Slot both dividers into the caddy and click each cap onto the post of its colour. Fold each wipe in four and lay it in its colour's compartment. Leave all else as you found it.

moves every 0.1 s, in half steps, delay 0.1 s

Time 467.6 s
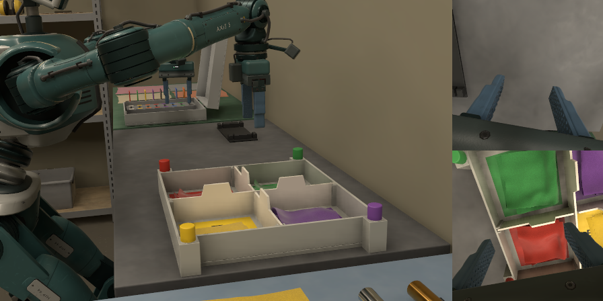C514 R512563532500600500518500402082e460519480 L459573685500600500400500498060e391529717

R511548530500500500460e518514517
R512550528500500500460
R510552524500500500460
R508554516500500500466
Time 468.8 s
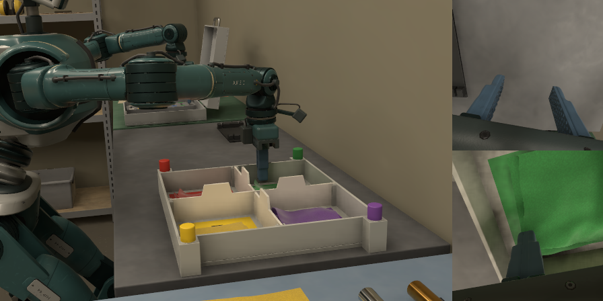C514 R516597541500600500519500402000e467531486 L459573685500600500400500498060e391529717

R500512500e500506500
R500506500
R500506500
R500508500
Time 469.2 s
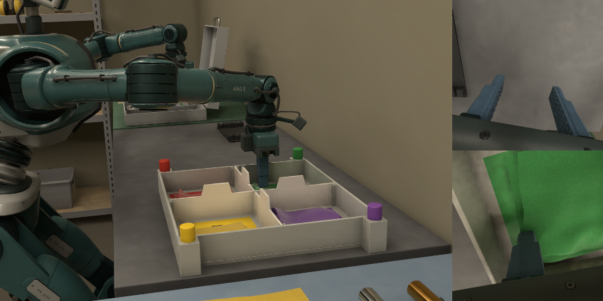C514 R516600541500600500519500402000e467532486 L459573685500600500400500498060e391529717

R500508500
R500508500
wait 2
R500506500
R499504498
R495504499
R491504496
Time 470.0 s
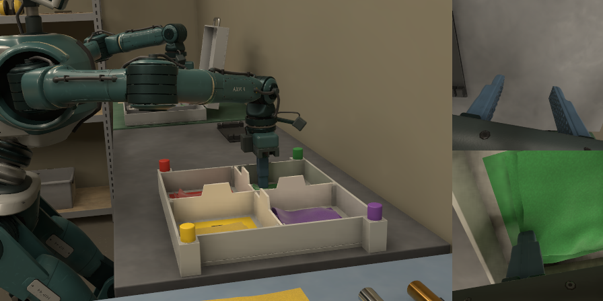C514 R516600541500600500519500402000e466532486 L459573686500600500400500498060e391529717

R488504496
R488504496
R488504496
R488504496
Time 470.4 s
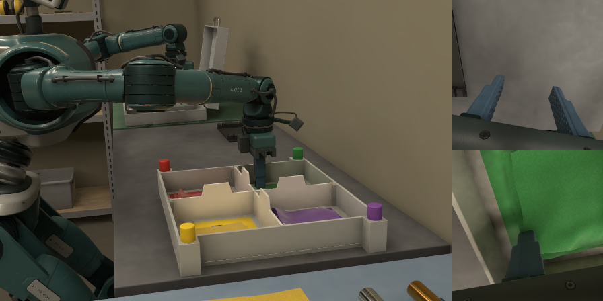C514 R514600541501600500519500402000e465532485 L459573686500600500400500498060e391529717

R493498497
R496490498
R499476498
R500466500
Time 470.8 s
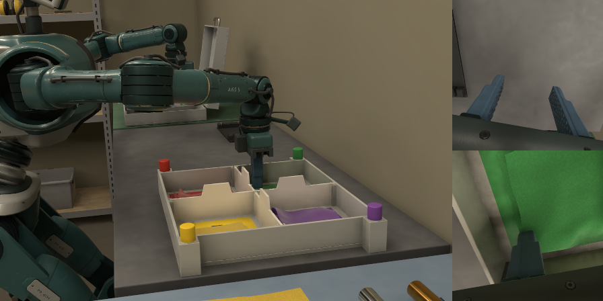C514 R512598540500600500519500402000e465531484 L459573685500600500400500498060e391529717

R500476500
hold
hold
R500486500500500500510
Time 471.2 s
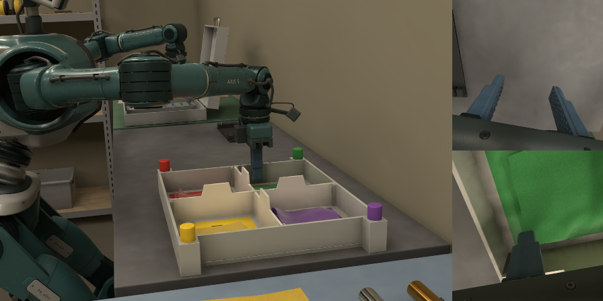C514 R512594540500600500519500402000e464530484 L459573685500600500400500498060e391529717

R499470498500500500514
R501454497
R500444496500500500519
R496440493e493472497
